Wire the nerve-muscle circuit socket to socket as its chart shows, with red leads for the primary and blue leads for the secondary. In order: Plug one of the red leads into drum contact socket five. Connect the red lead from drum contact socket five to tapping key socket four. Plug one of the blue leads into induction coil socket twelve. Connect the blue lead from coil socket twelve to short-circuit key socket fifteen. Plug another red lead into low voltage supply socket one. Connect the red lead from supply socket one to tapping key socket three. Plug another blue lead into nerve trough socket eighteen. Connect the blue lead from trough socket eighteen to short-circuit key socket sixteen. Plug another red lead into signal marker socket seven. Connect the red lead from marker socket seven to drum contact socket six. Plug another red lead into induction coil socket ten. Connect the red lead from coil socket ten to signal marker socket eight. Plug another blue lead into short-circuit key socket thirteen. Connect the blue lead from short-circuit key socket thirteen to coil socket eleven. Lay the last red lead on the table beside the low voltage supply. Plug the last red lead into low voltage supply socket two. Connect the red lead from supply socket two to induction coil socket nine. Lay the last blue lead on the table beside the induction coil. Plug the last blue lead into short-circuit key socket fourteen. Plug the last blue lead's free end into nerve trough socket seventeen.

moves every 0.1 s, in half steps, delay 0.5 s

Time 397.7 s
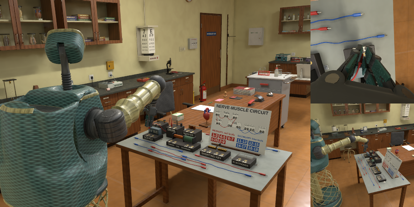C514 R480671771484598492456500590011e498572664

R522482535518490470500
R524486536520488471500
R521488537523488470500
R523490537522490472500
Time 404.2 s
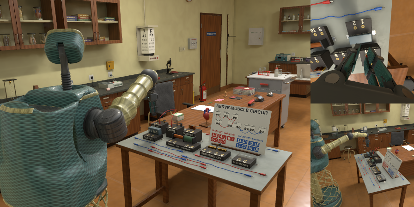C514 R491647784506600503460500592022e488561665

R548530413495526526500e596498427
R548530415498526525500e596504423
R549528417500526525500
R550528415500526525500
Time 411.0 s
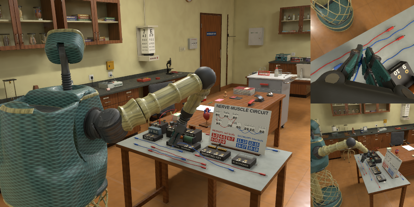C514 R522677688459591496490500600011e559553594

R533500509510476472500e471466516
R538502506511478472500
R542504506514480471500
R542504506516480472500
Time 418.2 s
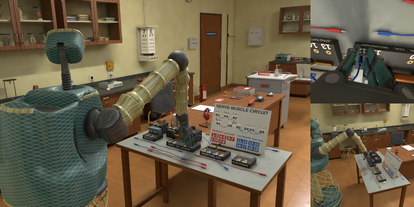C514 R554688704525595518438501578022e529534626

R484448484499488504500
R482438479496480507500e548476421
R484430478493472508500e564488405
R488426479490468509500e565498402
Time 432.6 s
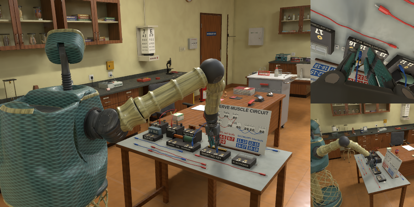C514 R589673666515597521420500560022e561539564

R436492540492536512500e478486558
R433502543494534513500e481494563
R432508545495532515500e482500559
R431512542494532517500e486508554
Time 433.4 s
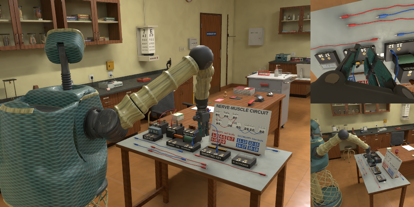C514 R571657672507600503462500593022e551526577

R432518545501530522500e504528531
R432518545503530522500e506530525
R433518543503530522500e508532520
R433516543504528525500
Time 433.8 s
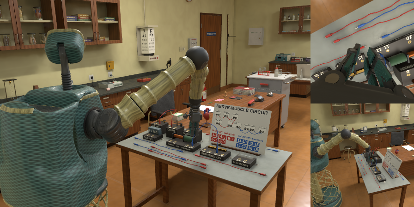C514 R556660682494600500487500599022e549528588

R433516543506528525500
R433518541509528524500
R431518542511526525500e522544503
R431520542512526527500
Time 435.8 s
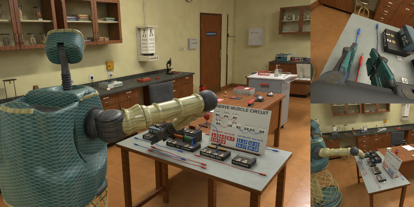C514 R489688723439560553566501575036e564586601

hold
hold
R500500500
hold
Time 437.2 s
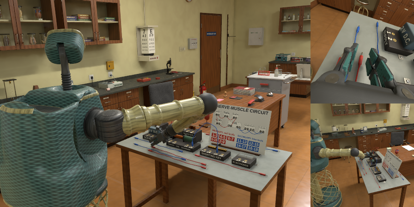C514 R489691724440559554567500574024e564589601

hold
hold
R500506500500500500491
R500506500500500500491
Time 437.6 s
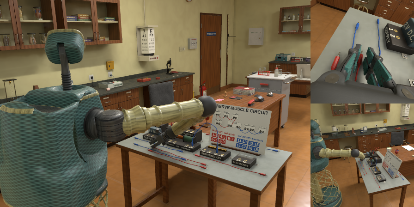C514 R489696726440559554567500574018e563593604

R500506500500500500491
R498506499500500500489
hold
hold
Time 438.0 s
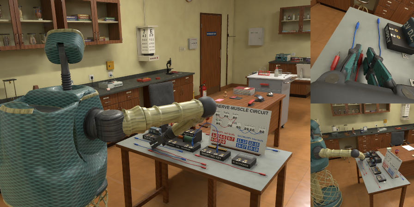C514 R489696726440559554567500574018e563594603

R498502499
R500494500
R497484501
R494470504498496499500
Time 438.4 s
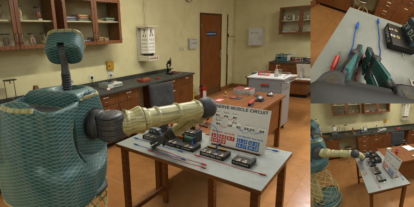C514 R489696726440558555567500574011e563595603

R489464509498488499500e495478509
R483468513498482499500e489484520
R477476518501474498500e483490532
R471482524499468497500e473496548
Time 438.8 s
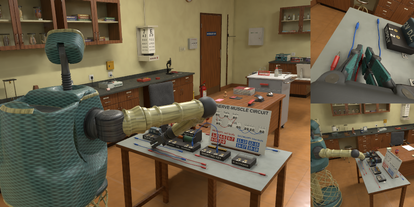C514 R489696726440558555567500574011e563594603

R464484526497464497500e469502555
R463486523497464495500e466498558
R463482521498464493500
R461480521499464491500
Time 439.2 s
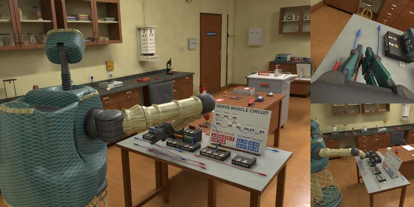C514 R486689728435559548559500580011e562590605

R459476520499464491500
R460472518498466489500
R459470516498466487500
R458470513499468485500
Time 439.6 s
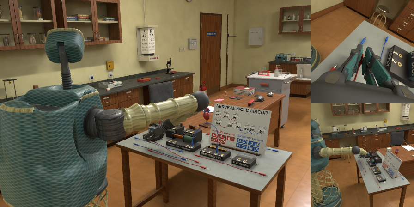C514 R479685733426562528536500593011e556589617

R456470512500468481500e442464552
R454468512503468480500
R453470514503470478500
R454474516504472476500
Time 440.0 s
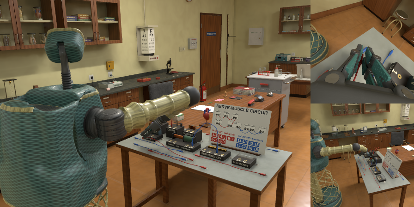C514 R470680737426567507510500600011e545584630

R455482521504474476500
R458486526506474475500
R466492531510476472500e428468539
R475500536511478472500
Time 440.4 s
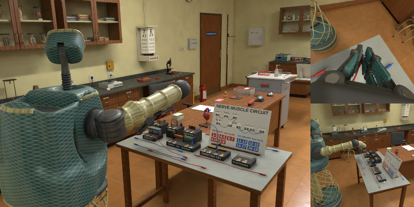C514 R461673740437577491485499599011e533577641

R489506539513480473500
R501510540517482470500
R511510537517484468500
R518506535518488470500
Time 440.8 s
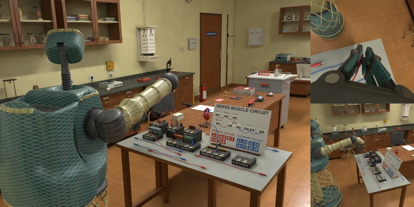C514 R452669745455588483465500594011e517567652

R523506531520488471500
R526506528521490469500
R527504526521492469500e456464504
R530502525521492469500e454464504
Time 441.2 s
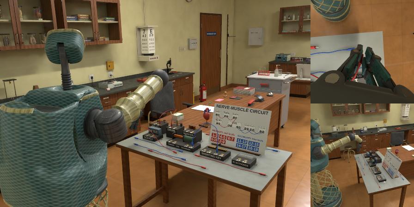C514 R451671754477596487451500587011e503562659

R531504521522492467500e448462504
R532502519524494468500e440458503
R530502517525496470500
R530500517525496470500
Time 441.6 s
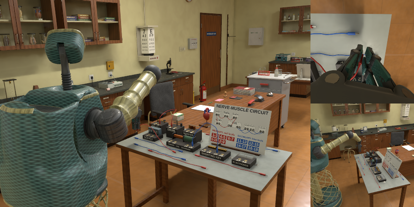C514 R456672761500600500444500583011e492555662

R530504517522498472500
R530508517520498473500e423488508
R530510517518500477500e453502507
R527514513514500484500e487514508
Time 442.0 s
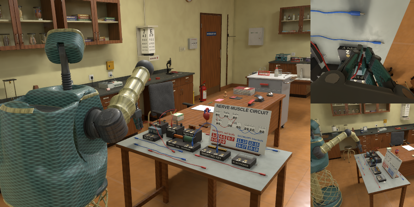C514 R463673765522596517440500580011e481548663

R520516511510500491500e508520507
R513514506e517518506
R505508504e516512503
R502502501e510506501
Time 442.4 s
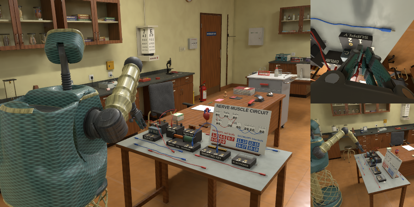C514 R469673769541586532438500578011e465542664

hold
hold
hold
hold
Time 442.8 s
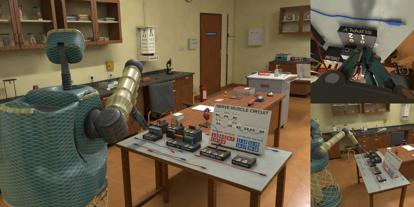C514 R473676772546581537438500578011e465546665

hold
R503500499
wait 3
R502508501499500497500
R504520499
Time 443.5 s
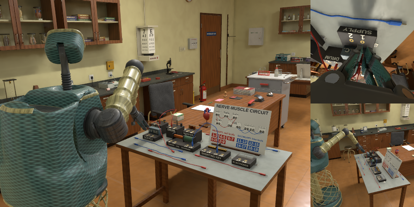C514 R473676772546581537438500578011e466546666

R506530500499500497500e514528509
R508532501499500497500e531536508
R506530500e523530508
R502524501
R498516499
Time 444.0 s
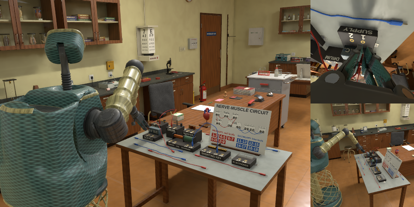C514 R474677772546581536438500578011e466547666

R498512499
R500508500
R500506500
hold
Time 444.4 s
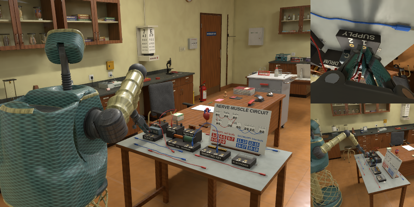C514 R476684772547581535438502578011e470553668

hold
R501502498494500504500
R503502499490500511500
R503502499485500518500
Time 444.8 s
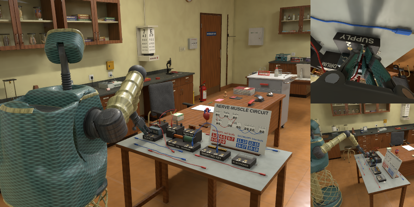C514 R475687772547581536438502578011e469555668

R501504498482502523500
R501504498479502525500
R501506496479500525500
R501510496485500520500e555540493
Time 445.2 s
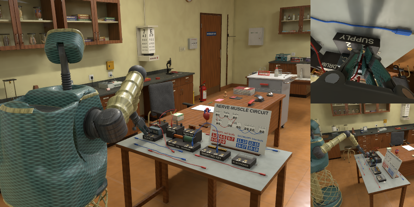C514 R475687772547581535438502578011e470556668

R501516496491500514500
R501524496
R501528498496500501500
hold
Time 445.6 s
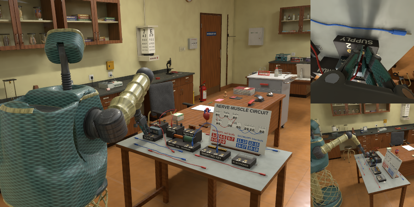C514 R475687772534591524438502578011e482560667

hold
hold
R503506497
R503498497
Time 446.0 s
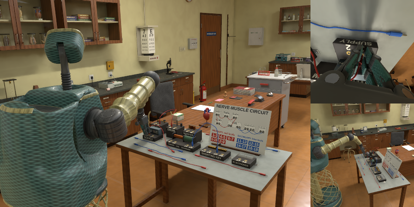C514 R475687772525595519437501578011e489565666

R503496497
hold
hold
R501496496500502500511
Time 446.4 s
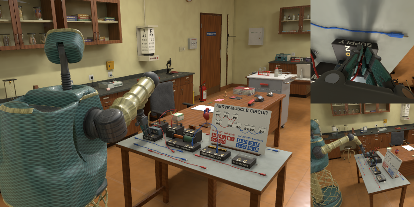C514 R475689772526595519437502578010e489566666

hold
hold
hold
R498498499
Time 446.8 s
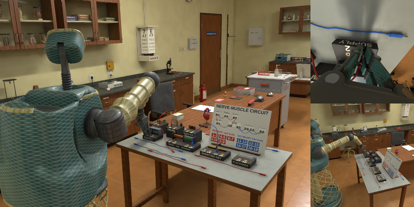C514 R475688772525595518437502578010e489566666

R495490496
R490476492500498500500
R485460489499494502500
R482446483498486506500e523462480
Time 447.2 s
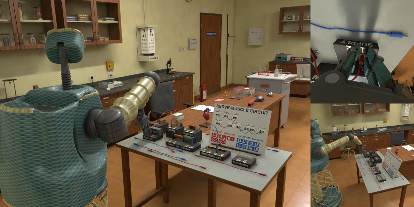C514 R476688771525595518438501578022e490565666

R484438480496478507500e539462471
R486432480493472508500e544466469
R487430481490468509500e546472469
R490432480488466511500e548482472
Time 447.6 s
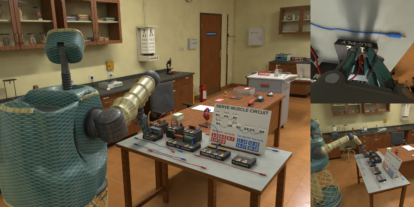C514 R474686771525595518437502578022e489563665

R497440478486466510500e545490473
R509454473484466509500e546500476
R522474465482466509500e550512477
R537496458482468509500e554520476
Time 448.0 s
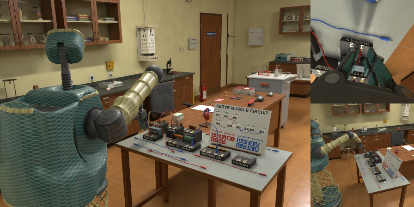C514 R471673767518597519426501567022e496554660

R548514453480468508500e554528478
R555522449479468506500e549532481
R556526447477470505500e542532482
R553524448475472504500e534530486
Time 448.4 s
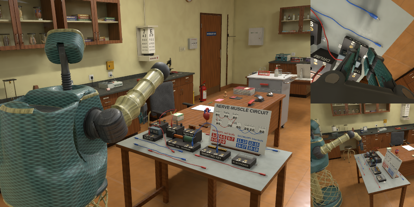C514 R470660762507599512412501547022e506551653

R553524450474472502500e523528493
R555524451472472501500e515528499
R555524451472474501500e513526498
R553526448471474499500e504524506
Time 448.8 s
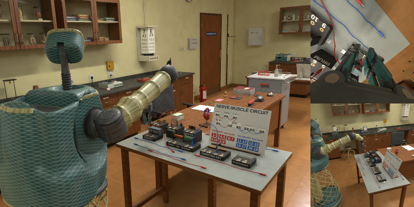C514 R480661752500600499403501524022e517556648

R553526448470474496500e499524508
R552524452468476494500e494524511
R550526452468478494500e490524516
R548526453467478491500e488526517
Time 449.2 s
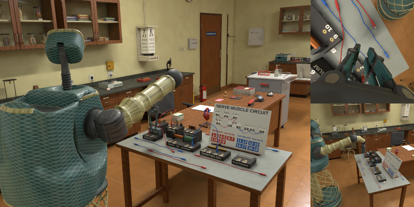C514 R491666741500598481400500502022e523562646

R547524455468480489500
R547526455466482488504
R545526454466482488500
R542528457468484487511
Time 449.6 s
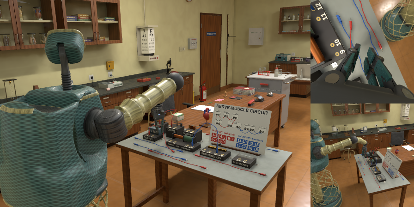C514 R503672729507592460401500483022e524567647

R539532460471486486500e468522527
R530534466475488487503e464518526
R521534475482492492500e475522519
R514532484491496495500
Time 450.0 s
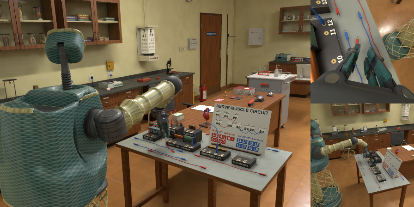C514 R514677719519579442405500469022e522572650

R507524492497498497500
R501514496
hold
hold
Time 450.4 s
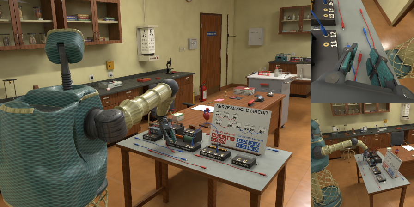C514 R522684710532563429409500459036e516577655

hold
hold
R499506496500500500493
R496512492500500500483
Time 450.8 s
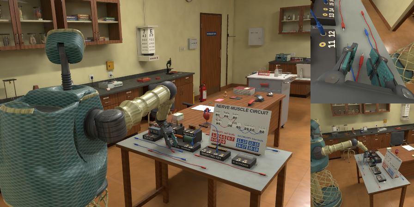C514 R524689708535559427410500457036e514580656

R495518490
R497522491
R498522493
R499518496
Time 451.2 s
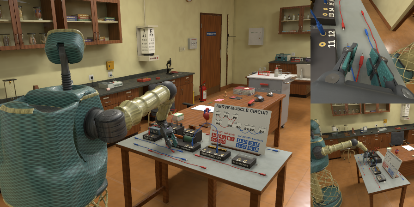C514 R524689708535559427410500457036e514580656

R499512497
R498508499
hold
hold
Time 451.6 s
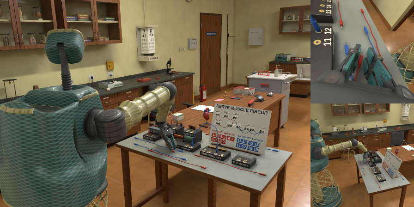C514 R523693706535559427410500457019e514582657

R500504500500500500482
hold
hold
hold
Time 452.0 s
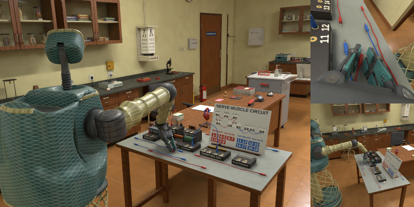C514 R523695706535559427410500457018e514584657

hold
R500498500
R500488500e508494494
R500470500
